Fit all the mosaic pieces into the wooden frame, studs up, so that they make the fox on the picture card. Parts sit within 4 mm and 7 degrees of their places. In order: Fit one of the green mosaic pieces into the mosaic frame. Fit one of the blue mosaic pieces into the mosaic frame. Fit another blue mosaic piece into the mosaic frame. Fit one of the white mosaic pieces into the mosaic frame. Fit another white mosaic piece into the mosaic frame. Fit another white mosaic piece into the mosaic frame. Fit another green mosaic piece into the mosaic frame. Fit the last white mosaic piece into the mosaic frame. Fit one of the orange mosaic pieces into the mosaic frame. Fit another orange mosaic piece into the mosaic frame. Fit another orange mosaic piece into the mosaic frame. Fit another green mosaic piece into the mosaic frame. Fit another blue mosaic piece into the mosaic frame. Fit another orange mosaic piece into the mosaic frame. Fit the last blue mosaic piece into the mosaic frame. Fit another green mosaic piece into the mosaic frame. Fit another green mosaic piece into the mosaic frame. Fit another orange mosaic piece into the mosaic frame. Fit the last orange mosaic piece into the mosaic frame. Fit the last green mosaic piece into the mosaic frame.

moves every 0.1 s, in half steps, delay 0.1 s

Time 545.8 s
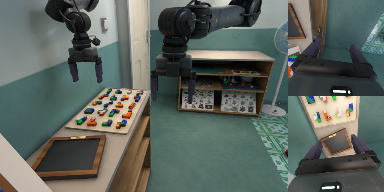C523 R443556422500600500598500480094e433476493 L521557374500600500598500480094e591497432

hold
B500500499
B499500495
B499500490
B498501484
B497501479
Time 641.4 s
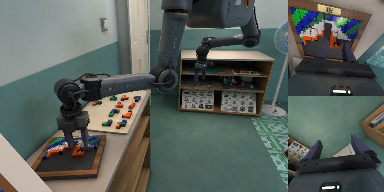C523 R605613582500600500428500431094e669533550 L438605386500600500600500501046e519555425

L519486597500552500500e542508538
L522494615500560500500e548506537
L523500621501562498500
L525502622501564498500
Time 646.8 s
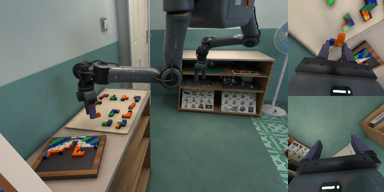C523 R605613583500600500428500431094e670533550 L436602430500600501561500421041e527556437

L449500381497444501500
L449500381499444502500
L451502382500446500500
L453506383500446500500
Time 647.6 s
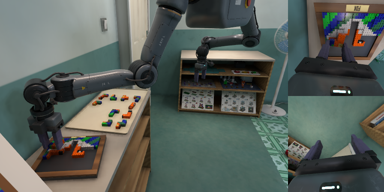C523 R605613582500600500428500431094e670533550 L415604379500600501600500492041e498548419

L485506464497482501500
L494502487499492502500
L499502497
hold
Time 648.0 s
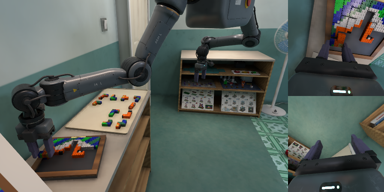C523 R605613583500600500428500431094e669533550 L413605372500600500600500505041e492544414

hold
L501506498
L501514498
L501516498
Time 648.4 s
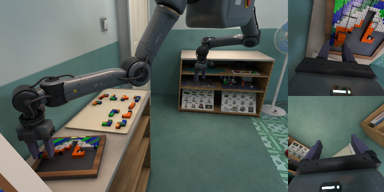C523 R605613583500600500428500431094e669533550 L413606371500600500600500505041e492544414

L500514500
L500514500
L500514500
L497512501
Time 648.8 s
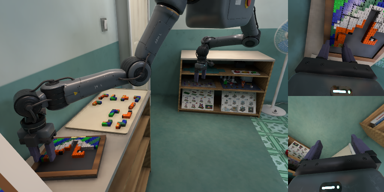C523 R605613583500600500428500431094e669533550 L413610371500600500600500505041e492544414

L496510502
L498508503
hold
L500502500
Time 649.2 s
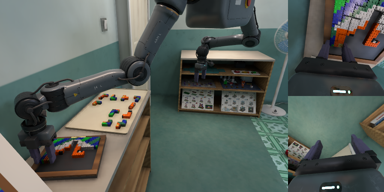C523 R605613583500600500428500431094e669533550 L412612372500600500600500505041e491544414

hold
hold
L500500500500500500510
L500500500500500500505
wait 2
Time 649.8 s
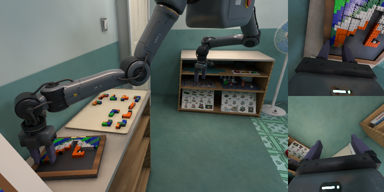C523 R605613583500600500428500431094e669533550 L412612372500600500600500505041e491544414

hold
hold
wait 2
L500482500
L501464503500500500507
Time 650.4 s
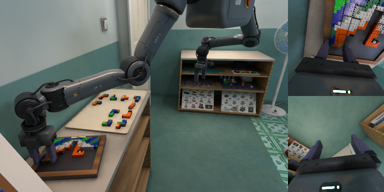C523 R605613583500600500428500431094e669533550 L412612372500600500600500505046e491544414

L505462515
L513466532
L528476565501504498500
L539486593
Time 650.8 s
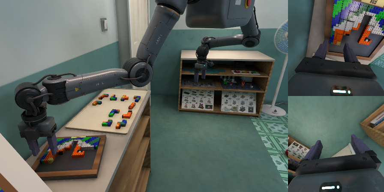C523 R605613582500600500428500431094e669533550 L414604375499600500600501505053e495546416

L545496609500504500500
L547500614500506500500
L547502617501506498500
L547502617501504498500
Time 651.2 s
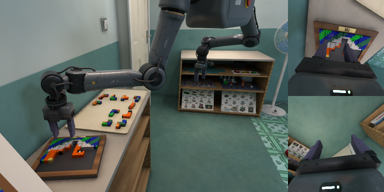C523 R605613583500600500428500431094e669533550 L423602398499600500600501501053e509553424

L547502614501506498500e561514527
L548502615501506498500
L547502617500504500500
L547502614500504500500
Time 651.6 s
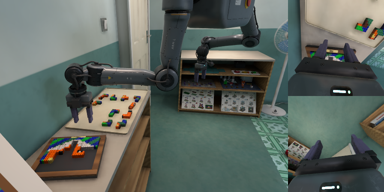C523 R605613583500600500428500431094e669534550 L434602424500600500600500497053e523556429

L547502614503506499500
L546500616503506499500
L546500616500506500500
L545500613500506500500
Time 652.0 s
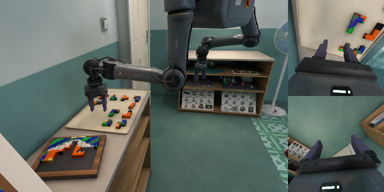C523 R605613583500600500428500431094e669534550 L444602450500600500600500493053e531557428

L545502613
L546500616501504498500
L546500616501506498500
L545502613502506501500
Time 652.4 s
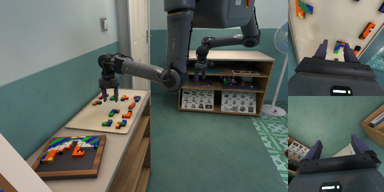C523 R605613583500600500428500431094e669534550 L455602475500600499599500489053e530557427

L544506608502504501500
L539510600501504498500
L529514577501504498500
L521518553
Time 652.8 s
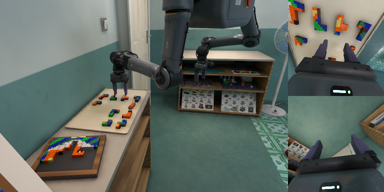C523 R605613583500600500428500431094e669534550 L465603499500600500599500485053e524556433

L512522526500502500500
L504520509
L499514502
L498508499
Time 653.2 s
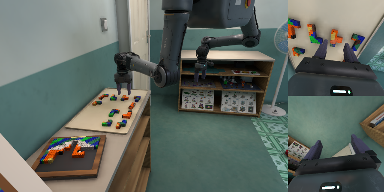C523 R605613583500600500428500431094e669534550 L468608507500600499599500484053e524556437

hold
hold
hold
L500510500
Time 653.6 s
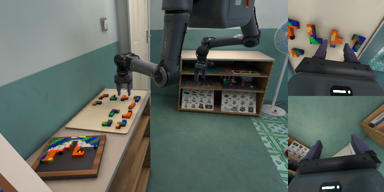C523 R605613583500600500428500431094e669534550 L467609506500600500599500484053e524556437

L500520500500498500500
L500522500
L500522500
L500516500
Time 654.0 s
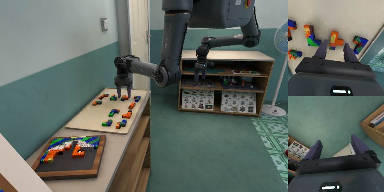C523 R605613583500600500428500431094e669534550 L467613507500600500599500485053e525556438

L500508500
hold
hold
L500500500502500501477
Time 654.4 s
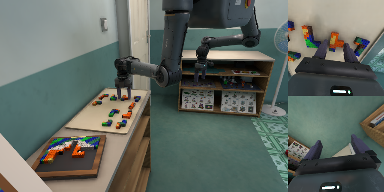C523 R605613583500600500428500431094e669534550 L467615507500600500599500485053e526556439

hold
hold
hold
hold
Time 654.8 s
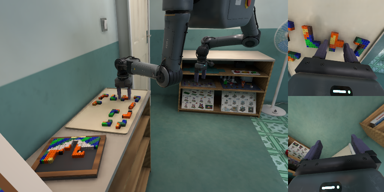C523 R605613583500600500428500431094e669534550 L467615507500600500599500485045e526556438

hold
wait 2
L500480500
L499460497
L496456483500494500500
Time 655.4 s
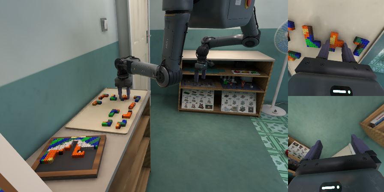C523 R605613583500600500428500431094e669534550 L468613507500600500599500485041e526556438

L495462466498486499500
L491470435498474499500e516500463
L487480404501462498500e531500451
L486488387501456498500e534498446
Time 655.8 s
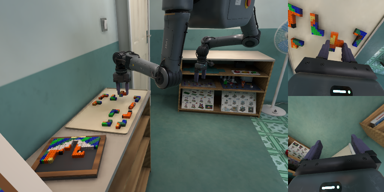C523 R605613583500600500428500431094e669533550 L466604499500600500600500496041e526556432

L483492383498456499500e535496448
L482496382497454501500e538494458
L482500382499454502500e539494468
L482502382500454500500e534496479
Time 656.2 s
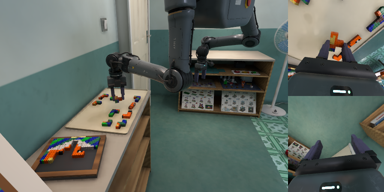C523 R605613583500600500428500431094e669533550 L462602473500600500595500531041e535556421

L482502382498454499500e529496488
L482500382497454501500
L483500381497454501500
L483502381500454500500
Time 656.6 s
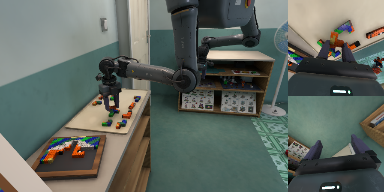C523 R605613583500600500428500431094e669533550 L458602446500600500578500562041e542555419

L480502381500454500500
L482500382498454499500
L482500382497454501500
L480504381497454501500
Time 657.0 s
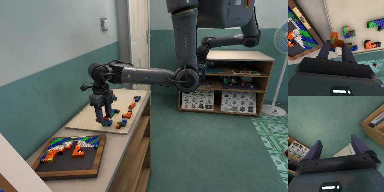C523 R605613583500600500428500431094e670533550 L455602419500600501552499586041e541555421

L482508382498454499500
L481510384500454500500
L482512390499456502500
L487512412497464501500
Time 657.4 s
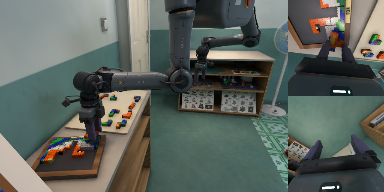C523 R605613583500600500428500431094e670533550 L451603393500600501518499598041e532556420

L490510437498472499500
L493506465500484500500
L495502485500494500500
hold
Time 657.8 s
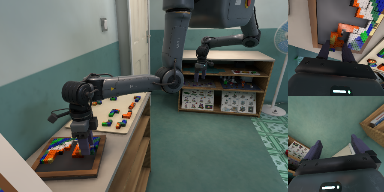C523 R605613582500600500428500431094e670533550 L448605378500600501496499600041e523555419

L501500498
hold
hold
L499508502
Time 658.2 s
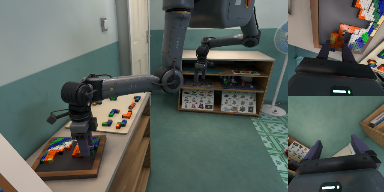C523 R605613583500600500428500431094e669533550 L448605377500600500496500600041e523555418

L499516502500498500500
L499516502
L500514500
L500514500
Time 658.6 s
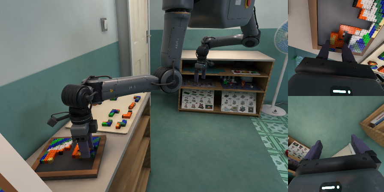C523 R605613583500600500428500431094e669533550 L448608378500600500495500600041e522555420

L499516502
L499514502
L501510503
L502506501
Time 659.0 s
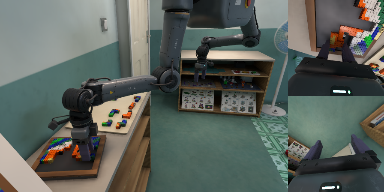C523 R605613583500600500428500431094e669533550 L448611378500600500495500600041e521555422

L500504500
hold
L500502500
hold
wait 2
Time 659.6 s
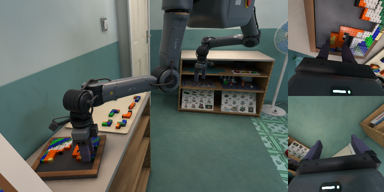C523 R605613583500600500428500431094e669533550 L448612378500600500495500600041e521555423

L502502501500500500510
L502502501500500500505
hold
hold
hold
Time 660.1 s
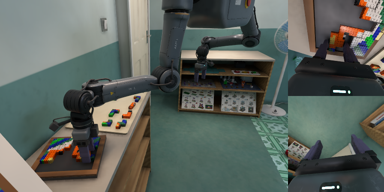C523 R605613583500600500428500431094e669533550 L448612378500600500495500600051e521555423

hold
hold
hold
L500482500
L501464503500500500506
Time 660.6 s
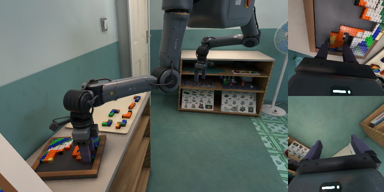C523 R605613583500600500428500431094e669533550 L448612378500600500495500600046e521555423

L501460513500502500500
L503466533
L508476566500504500500
L512484595500508500500
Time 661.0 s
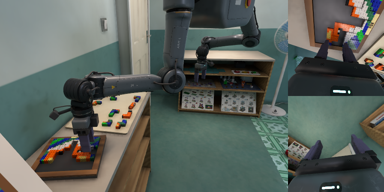C523 R605613582500600500428500431094e669533550 L449603383500600500496500600047e525555418

L514494610501508498500
L512498616501508498500
L512500616502508501500e531500503
L512502616502508501500e521500504
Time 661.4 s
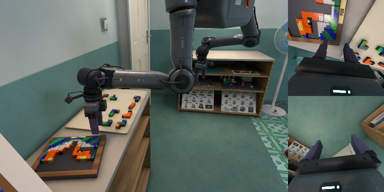C523 R605613583500600500428500431094e669533550 L452602408500600499503501600052e535555416

L512506613500508500500e510500499
L510510601500508500500e502500501
L508514578503506499500
L505518553503504499500
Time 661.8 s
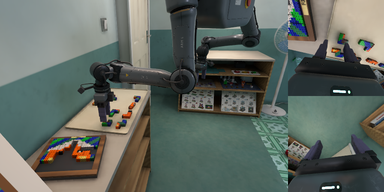C523 R605613583500600500428500431094e669533550 L455604432500600499509501600052e538555416

L502522527
L501520510
L501514503
L498508499
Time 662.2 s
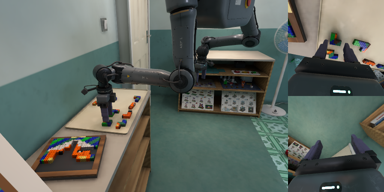C523 R605613583500600500428500431094e669533550 L455608437500600500510500600052e538555420

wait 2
L500500500
hold
L500502500
L501510498499502502500
L501518498500504500500
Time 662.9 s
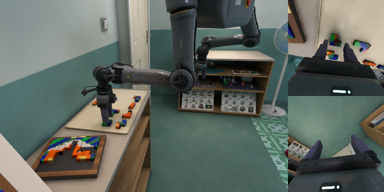C523 R605613583500600500428500431094e669533550 L455609437500600500510500600052e538555421

L501522498500504500500
L500520500
L500516500
L500508500
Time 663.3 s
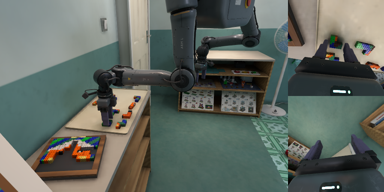C523 R605613583500600500428500431094e669533550 L455613437500600500512500599052e539556426

L500504500
hold
hold
L500498500500500500478
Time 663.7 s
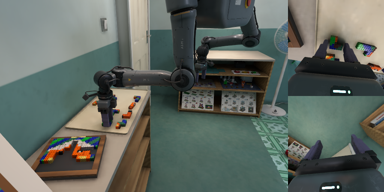C523 R605613583500600500428500431094e669533550 L455615437500600500512500599052e540556427

hold
L500500500
hold
hold
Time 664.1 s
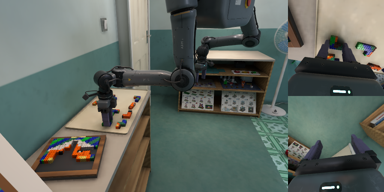C523 R605613583500600500428500431094e669533550 L455615437500600500512500599041e540556427

hold
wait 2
L500480500
L499460497500502500500
L492456483500508500500
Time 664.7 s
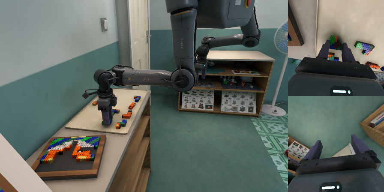C523 R605613583500600500428500431094e669533550 L455611437499600500512500599041e539556425

L481462467501516498500
L464470437501532498500
L446478409500550500500
L436486394500558500500
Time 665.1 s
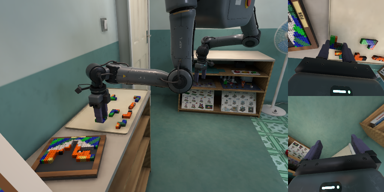C523 R605613583500600500428500431094e669533550 L449604426500600500531500595041e535555419

L433492388499560502500
L433496385499562502500
L435500386497562501500
L433502385497562501500
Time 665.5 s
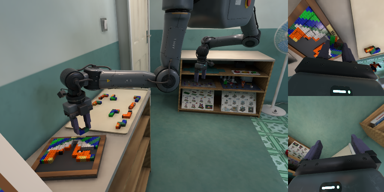C523 R605613583500600500428500431094e670533550 L434602401500600501571499570041e521555423

L433504385499562502500
L435508389499560502500
L439510394499558502500
L449508412499550502500
